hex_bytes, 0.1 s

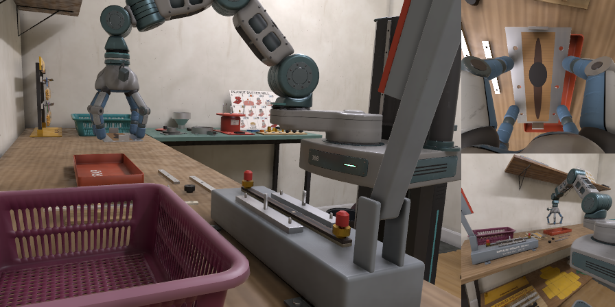R -279 97 961, 1 100 0, -93 1 36, 107, tips 0 -63 157, 63 0 158, 0 62 158, -64 0 158. Camera 230, 1 15 99, 100 -3 0

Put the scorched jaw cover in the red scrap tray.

7808FA84B8008008006D9800800800800800800800800800800800800
